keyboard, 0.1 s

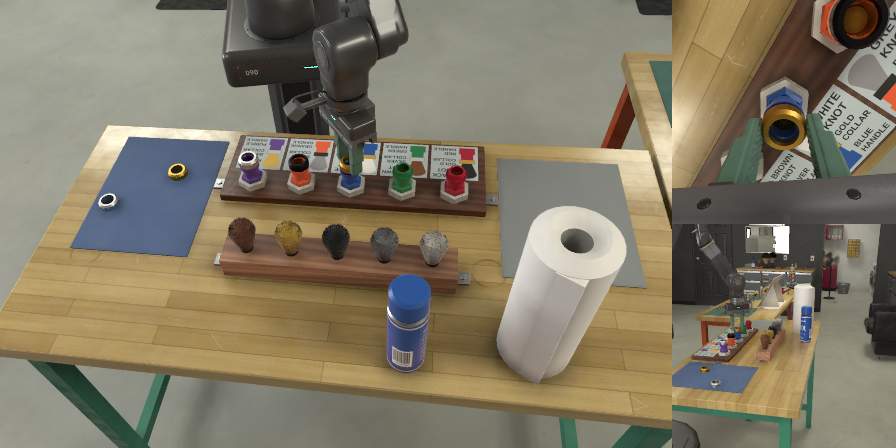R -21 710 731, 0 100 0, -49 0 87, 35. Camera 1566, -5 77 64, 100 6 0

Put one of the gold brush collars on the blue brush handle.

> e11 x8
